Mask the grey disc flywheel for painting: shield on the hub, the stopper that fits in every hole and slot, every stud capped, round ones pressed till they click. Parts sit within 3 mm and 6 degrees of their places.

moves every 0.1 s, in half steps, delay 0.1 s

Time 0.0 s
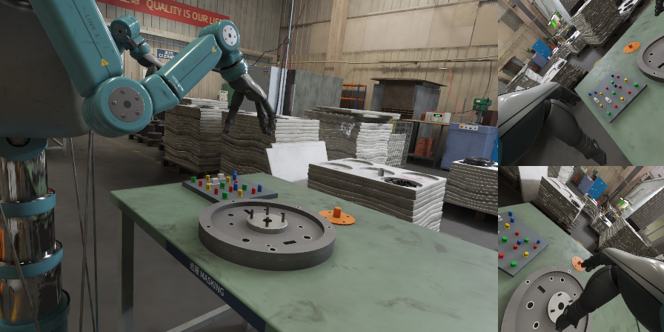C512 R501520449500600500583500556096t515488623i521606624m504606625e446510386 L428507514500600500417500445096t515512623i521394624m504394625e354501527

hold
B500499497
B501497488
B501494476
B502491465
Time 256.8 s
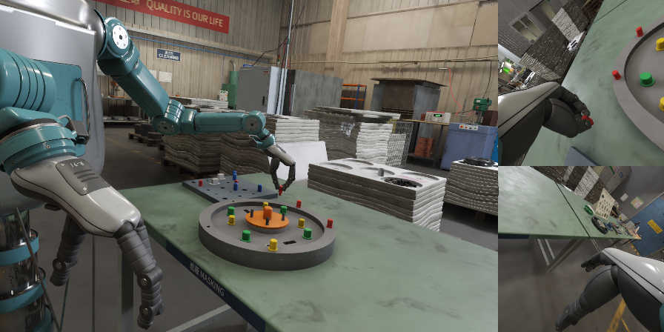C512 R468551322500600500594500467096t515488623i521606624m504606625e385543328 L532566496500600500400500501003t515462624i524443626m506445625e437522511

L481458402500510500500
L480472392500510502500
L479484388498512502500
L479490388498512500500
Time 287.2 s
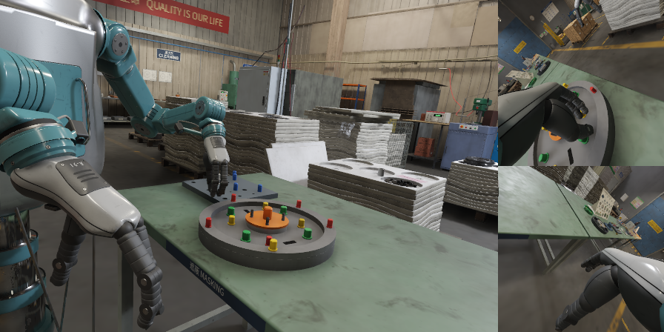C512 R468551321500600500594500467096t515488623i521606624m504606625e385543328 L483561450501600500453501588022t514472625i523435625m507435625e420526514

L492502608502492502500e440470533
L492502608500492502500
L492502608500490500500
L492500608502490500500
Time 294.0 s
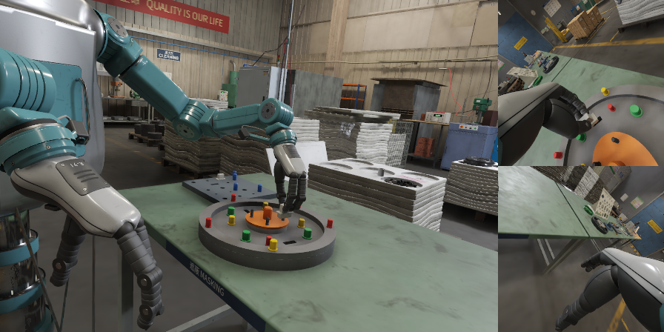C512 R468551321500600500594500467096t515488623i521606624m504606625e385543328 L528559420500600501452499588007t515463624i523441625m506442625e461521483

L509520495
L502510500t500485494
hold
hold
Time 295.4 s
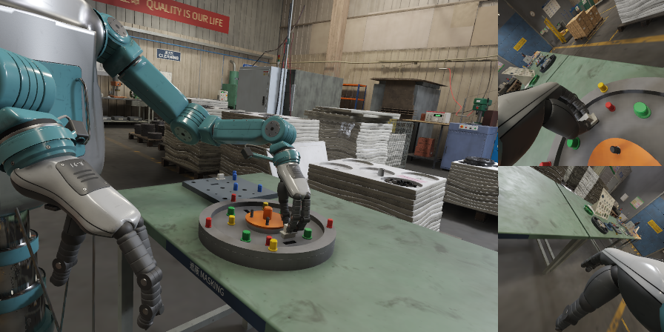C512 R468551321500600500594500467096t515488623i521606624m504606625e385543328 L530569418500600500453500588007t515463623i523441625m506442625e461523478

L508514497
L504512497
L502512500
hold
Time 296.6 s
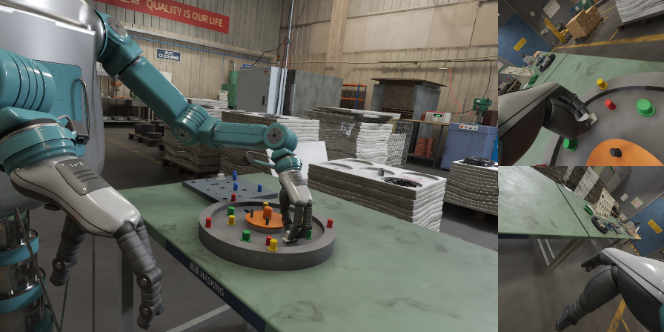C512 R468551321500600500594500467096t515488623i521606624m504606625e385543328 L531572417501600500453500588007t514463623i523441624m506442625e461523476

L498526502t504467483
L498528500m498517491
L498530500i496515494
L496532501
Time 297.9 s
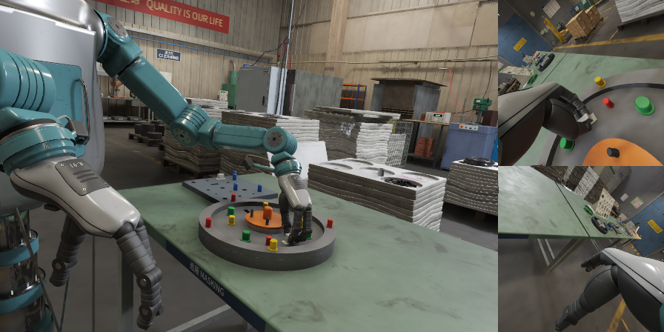C512 R468551321500600500594500467096t515488623i521606624m504606625e385543328 L531575417501600500453500588010t514466624i523441624m505442624e461524476

L500490500t500504500i500496500m500496500
L500482500
L504470497t500503500
L505464491t501502500m500498500
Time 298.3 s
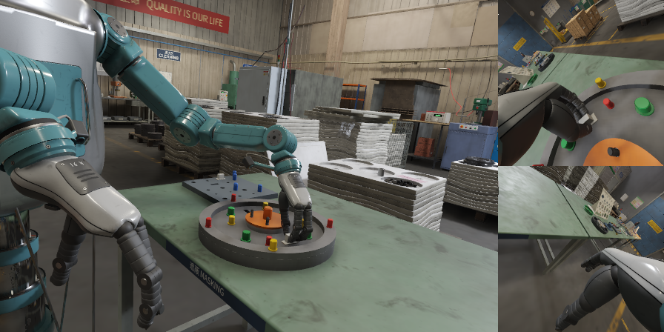C512 R468551321500600500594500467096t515488623i521606624m504606625e385543328 L531573417500600500453500588016t514469624i523438624m505438624e461524476

L509474482i501499501m501498501
L513494478i501499501
L509514482i501499501
L503528493i500499500
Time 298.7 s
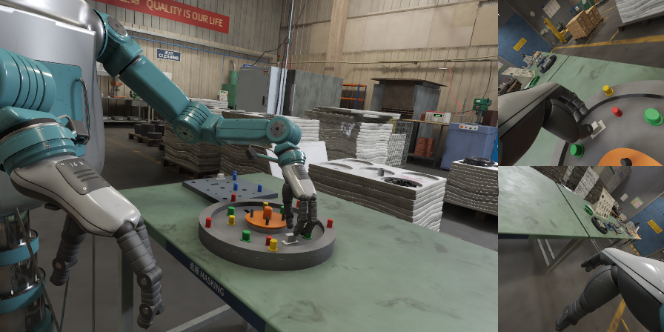C512 R468551321500600500594500467096t515488623i521606624m504606625e385543328 L533568414500600500453500588020t515471624i523436625m506436625e463522474

L500536500t500501501
L498538500
L498542500
hold
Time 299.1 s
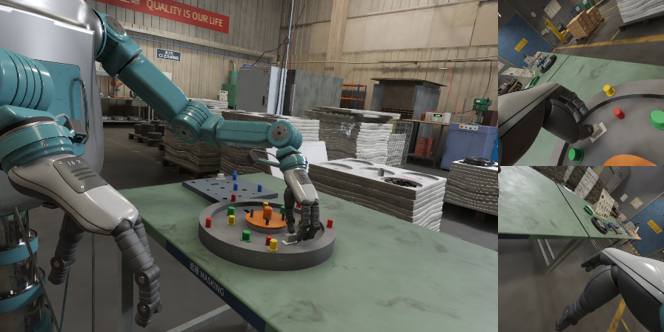C512 R468551322500600500594500467096t515488623i521606624m504606625e385543328 L534570413501600500452501588022t515472624i524435625m506435625e464521472

hold
Lt499497500
hold
L495532505t498497500
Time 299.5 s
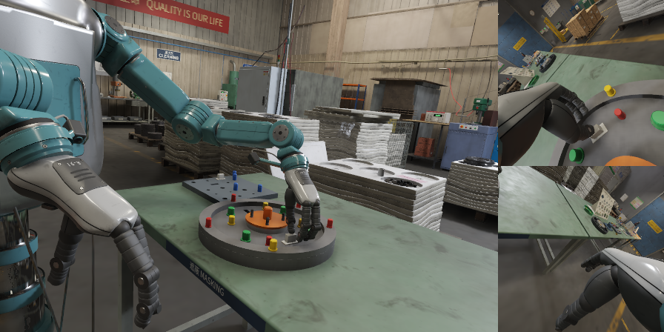C512 R468551322500600500594500467096t515488623i521606624m504606625e385543328 L534570413501600501452499588023t516473624i524435625m506435625e464521471

L495512505t498496500
L497494505
L498480502
L495464507t499500500
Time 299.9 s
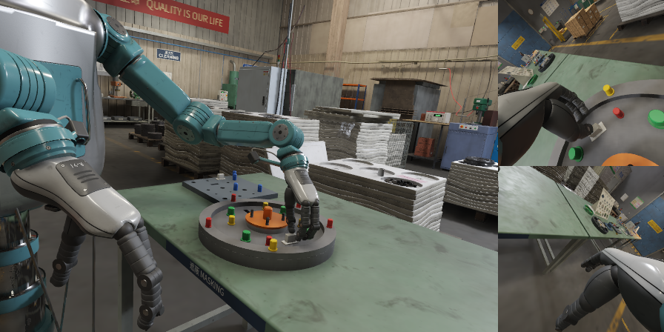C512 R468552321500600500594500467096t515488623i521606624m504606625e385543328 L534569413500600501453499588020t514470624i524435625m506435625e464521472

L491454522t500501500
L483458547498498500500t501502500
L471470577498496500500
L461486601500496500500
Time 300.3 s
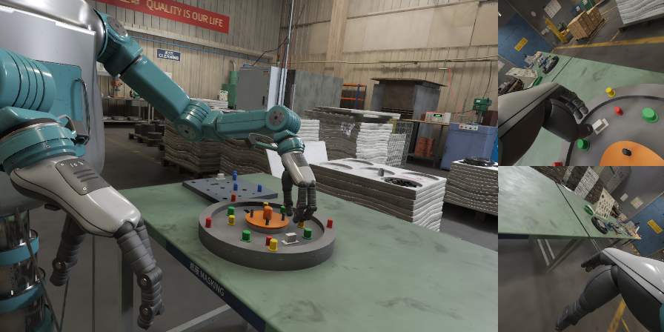C512 R468551321500600500594500467096t515488623i521606624m504606625e385543328 L531561420500600500452500588021t515471624i524435625m506435625e463521478

L458494609500496500500
L458500609500496502500
L458500609500496502500
L458500609500494502500
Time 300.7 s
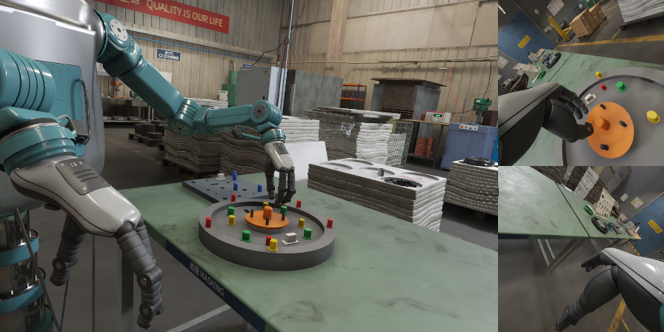C512 R468551321500600500594500467096t515488623i521606624m504606625e385543328 L522560442501600500449500586021t515471624i524435625m506435625e453521498

L458502609
L458502609500496500500
L458502609500494500500
L458500609e434460560
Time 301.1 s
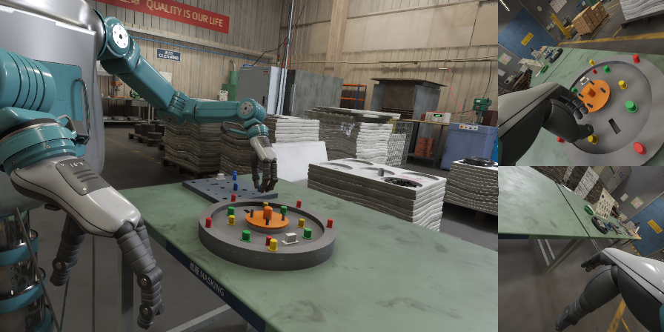C512 R468551321500600500594500467096t515488623i521606624m504606625e385543328 L513560465501600500446501584021t515471624i524435625m506435625e440515516

L458500609500496502500e434466548
L456502610500496502500e433478536
L456502610502494502500
L456502610502494502500
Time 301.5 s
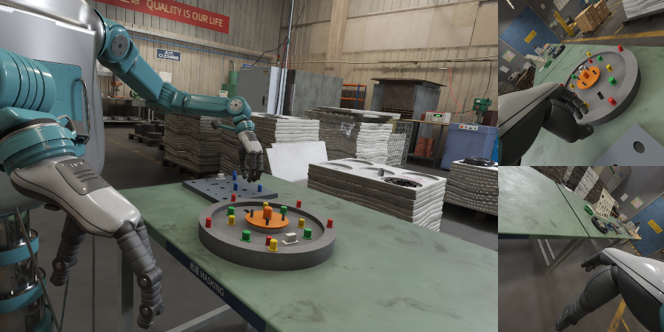C512 R468551321500600500594500467096t515488623i521606624m504606625e385543328 L504559487501600499443501582021t515471624i524435625m506435625e426508526

L456502610500494502500
L456504612500496502500
L456504612500496502500
L456504610502494502500
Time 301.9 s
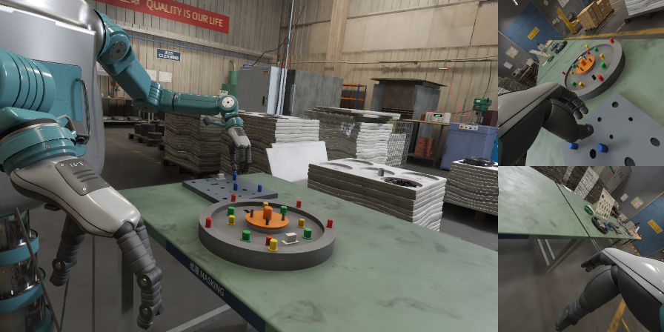C512 R468551321500600500594500467096t515488623i521606624m504606625e385543328 L495559510501600499441501580021t515471624i524435625m506435625e414508529

L456504610502494502500
L456506610500494502500
L456512610
L459526601500496502500
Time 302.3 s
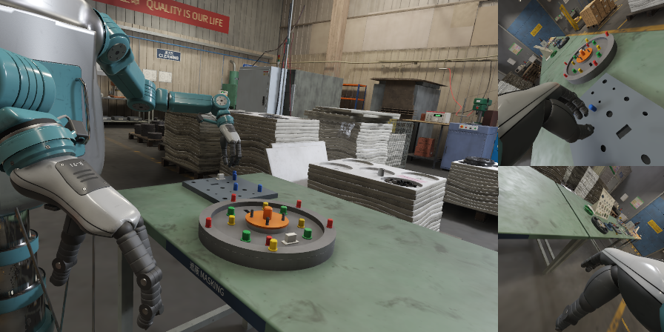C512 R468551321500600500594500467096t515488623i521606624m504606625e385543328 L486560533501600499437501578021t515471624i524435625m506435625e408507529

L464542586
L475552560
L486550530
L496536511
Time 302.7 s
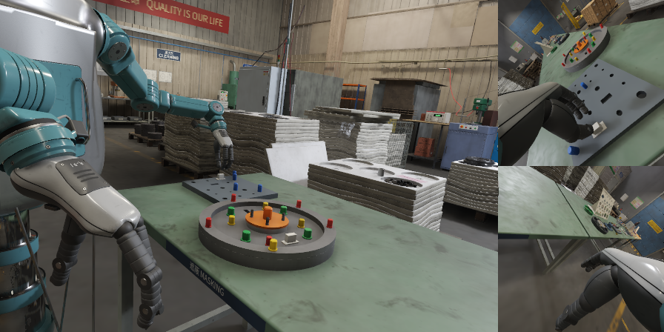C512 R468551322500600500594500467096t515488623i521606624m504606625e385543328 L480568548500600499436501577021t515471624i524435625m506435625e411507529

hold
hold
hold
hold
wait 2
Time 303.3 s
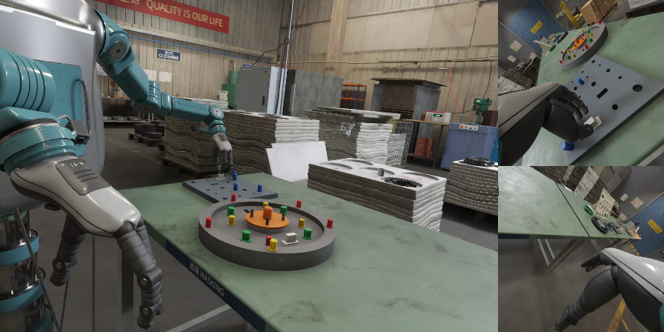C512 R468551321500600500594500467096t515488623i521606624m504606625e385543328 L480571549500600500436500577021t515471624i524435625m506435625e413508528

hold
L502510500
L502520500
L502524500
L500522500
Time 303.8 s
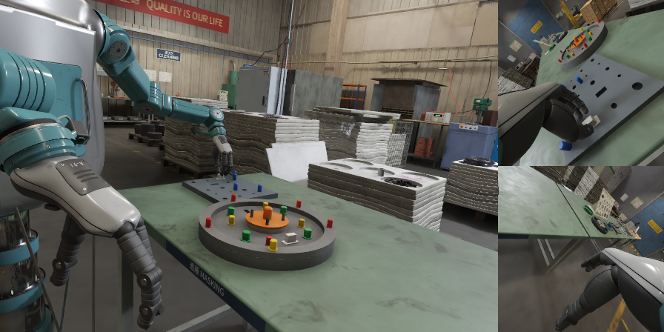C512 R468551321500600500594500467096t515488623i521606624m504606625e385543328 L480574549500600500436500577021t515471624i524435625m506435625e414509528

L500514500
hold
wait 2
Lt500495500i500504500m500505500
hold
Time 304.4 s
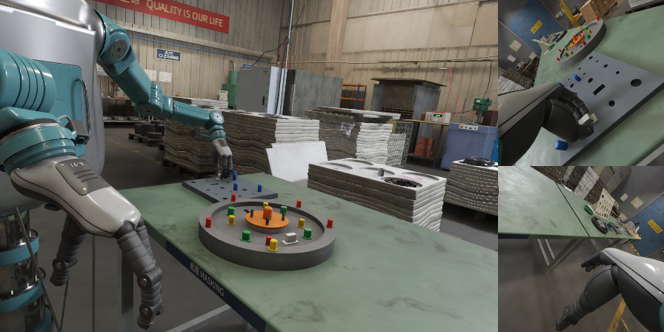C512 R468551321500600500594500467096t515488623i521606624m504606625e385543328 L480576549500600500436500577021t515471624i524435625m506435625e415510527

Li500504500m500505500
Lt500496500i500504500m500505500
Lt500496500i500504500m500505500
Lt500498500i500504500m500505500
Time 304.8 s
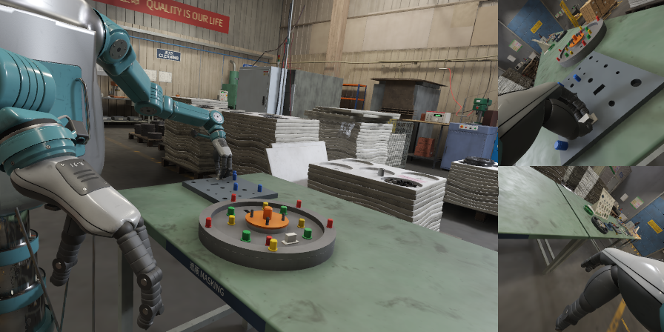C512 R468551321500600500594500467096t515488623i521606624m504606625e385543328 L480576549500600500436500577011t515467624i524440625m506441625e415510527

Li500501500m500501500
Lt501492498i499503499m500504498
Lt501485495i499505498m499507496
Lt502481493i499508497m499509495
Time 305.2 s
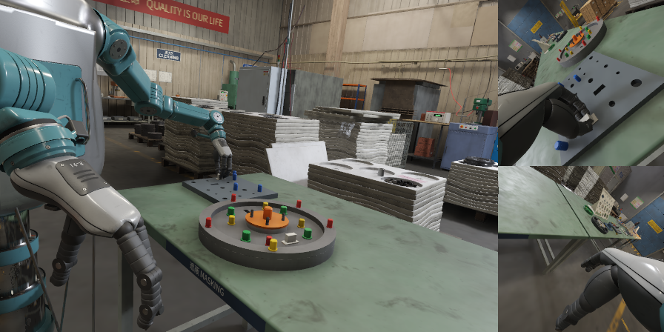C512 R468551321500600500594500467096t515488623i521606624m504606625e385543328 L480576549500600500436500577009t515466625i524442626m506443626e415510527

L500492500
L500476500t502482493i499509497m500510495e489486510
L501460496500496500500
L504450485500490500500
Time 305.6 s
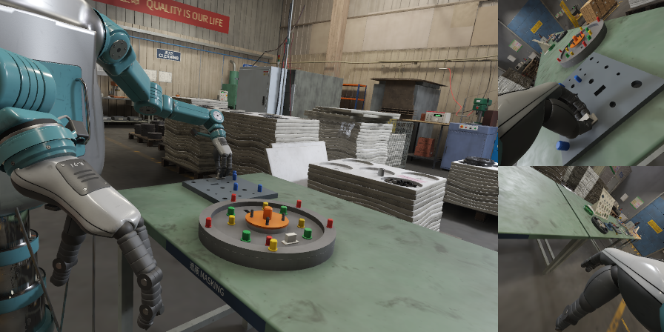C512 R468551321500600500594500467096t515488623i521606624m504606625e385543328 L480574549500600500436500577007t516464624i524442625m506443625e414509528

L509452466500480500500
L516458445500470500500
L520470430500464500500
L523482422500460500500
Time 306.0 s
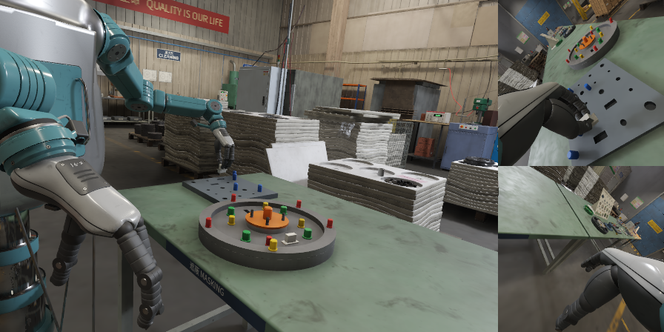C512 R468551321500600500594500467096t515488623i521606624m504606625e385543328 L482564543499600500427499568007t516464624i524443625m507443625e405508529

L522490418500460500500
L524496416498460498500
L524498416498460498500
L524500416498460498500
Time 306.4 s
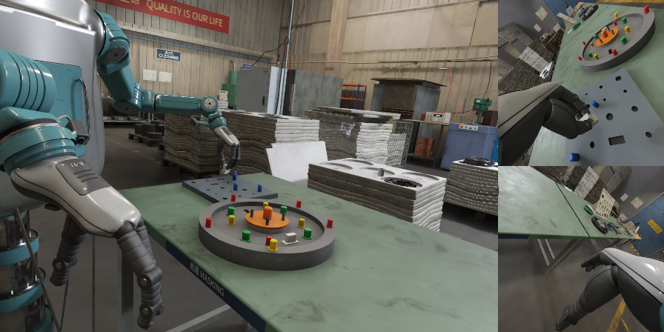C512 R468551321500600500594500467096t515488623i521606624m504606625e385543328 L486562526499600501411499545007t516464624i524443625m507443625e396510527

L524500416500460500500
L524500418500460500500
L524500418500460500500
L524500418498460498500
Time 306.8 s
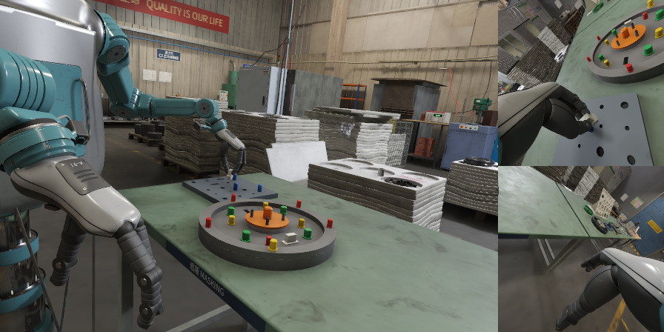C512 R468551321500600500594500467096t515488623i521606624m504606625e385543328 L491562508499600501402499518007t516464624i524443625m507443625e397515524

L524500420498460498500
L524500420500460500500
L524500418500460500500
L524498418500460500500
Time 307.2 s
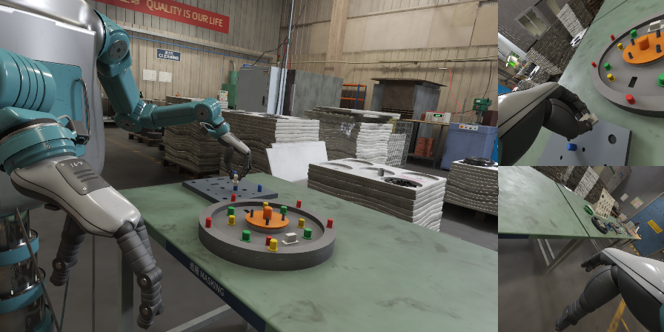C512 R468551321500600500594500467096t515488623i521606624m504606625e385543328 L496562491500600500400500490007t516464624i524443625m507443625e406525517

L524498418500460500500
L524500418500460500500
L524500418500466500500
L524500416500476500500
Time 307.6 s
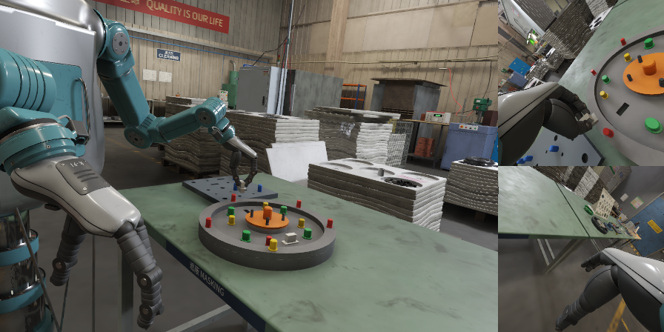C512 R468551321500600500594500467096t515488623i521606624m504606625e385543328 L501562474500600500407500462007t516464624i524443625m507443625e419535503

L520504430500486500500
L516512457
L511514482
hold
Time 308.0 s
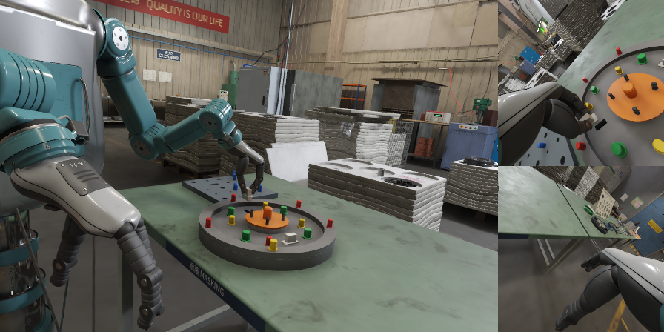C512 R468551321500600500594500467096t515488623i521606624m504606625e385543328 L506563460500600500413500451007t516464624i524443625m507443625e429540490

hold
hold
hold
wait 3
L500510500500502500500
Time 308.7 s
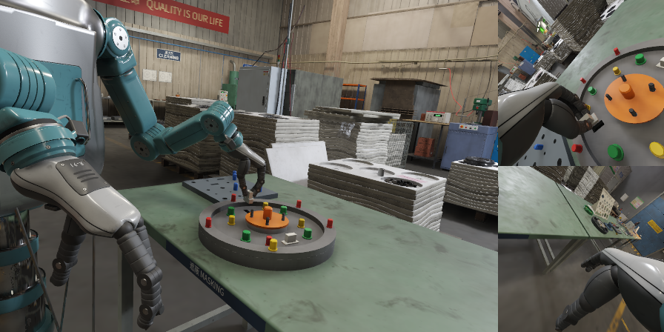C512 R468551321500600500594500467096t515488623i521606624m504606625e385543328 L506564460500600500413500451007t516464624i524443625m507443625e429540489

L498520498500504500500
L498524498
L500522498
L502520502
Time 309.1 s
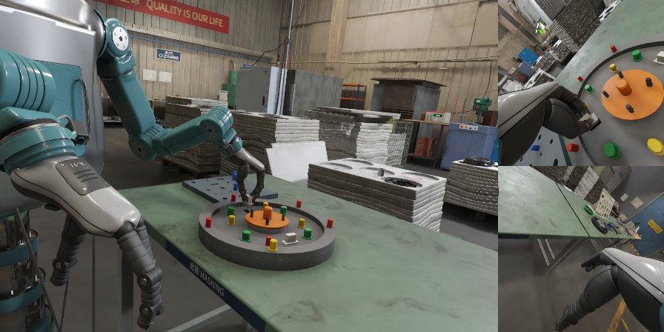C512 R468551321500600500594500467096t515488623i521606624m504606625e385543328 L506567460500600500412500453007t516464624i524443625m507443625e428540489

L503518506
L503514510
L503512510
L501512506
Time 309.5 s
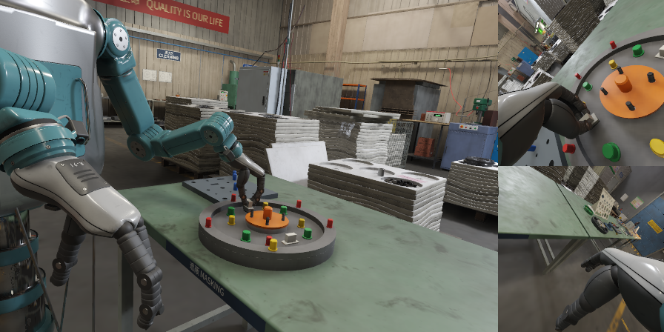C512 R468551321500600500594500467096t515488623i521606624m504606625e385543328 L507571461500600500412500453007t516464624i524443625m507443625e426541490

L500512500
hold
hold
hold
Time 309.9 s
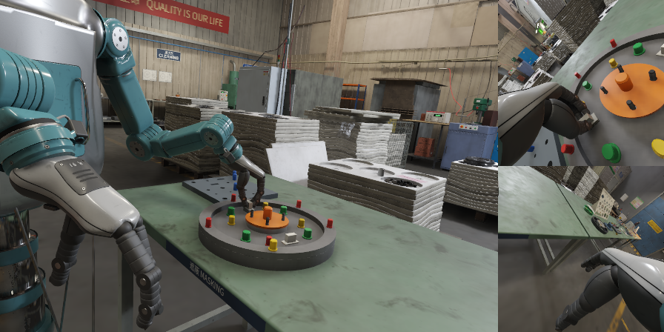C512 R468551321500600500594500467096t515488623i521606624m504606625e385543328 L507572461500600500412500453007t516464624i524443625m507443625e426541490

hold
hold
hold
hold
L498514500t504473489i497513495m498514493
